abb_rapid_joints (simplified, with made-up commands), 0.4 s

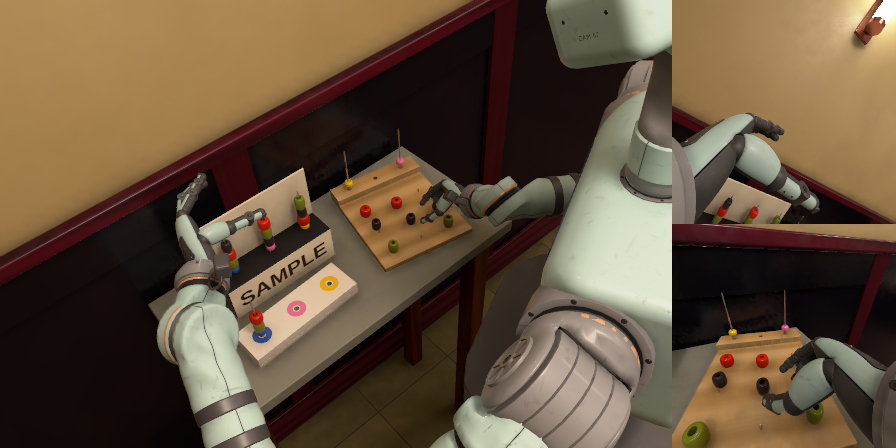R joints -12 34 -27 124 -5 -79 148, 375 -272 52, 65 29 -70, 41 -91 0, 22, tips 13 15 104, 13 64 106, 5 36 62. L joints 31 47 -16 110 113 -33 49, 486 115 402, -7 -100 -4, -98 8 -19, 81, tips 13 10 103, 18 -89 104, 3 -89 105. Torso joints 367. Camera 17 538 962, 40 -56 -72, -87 -47 -12
T_ROB_R: MoveAbsJ [-12.0,33.8,-27.3,123.8,-4.7,-78.5,148.4], v10, fine, tool0;
T_ROB_R: g_MoveTo 22.4;
T_ROB_R: Set_thumb [12.7,15.2,104.2];
T_ROB_R: Set_index [13.0,64.1,105.6];
T_ROB_R: Set_middle [4.8,36.2,61.8];
T_ROB_L: MoveAbsJ [30.9,47.2,-15.8,109.6,112.9,-33.5,49.3], v10, fine, tool0;
T_ROB_L: g_MoveTo 80.6;
T_ROB_L: Set_thumb [12.7,10.3,103.3];
T_ROB_L: Set_index [17.8,-89.0,104.3];
T_ROB_L: Set_middle [3.4,-89.5,105.3];
Set_torso [367.3];

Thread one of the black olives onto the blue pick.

T_ROB_R: MoveAbsJ [-8.5,31.5,-28.6,117.0,-7.0,-75.5,148.8], v80, fine, tool0;
T_ROB_R: g_MoveTo 22.3;
T_ROB_R: Set_thumb [12.5,15.2,104.2];
T_ROB_R: Set_index [13.1,64.0,105.2];
T_ROB_R: Set_middle [5.2,36.4,61.3];
T_ROB_L: MoveAbsJ [30.8,47.2,-15.8,109.6,112.8,-33.4,49.3], v10, fine, tool0;
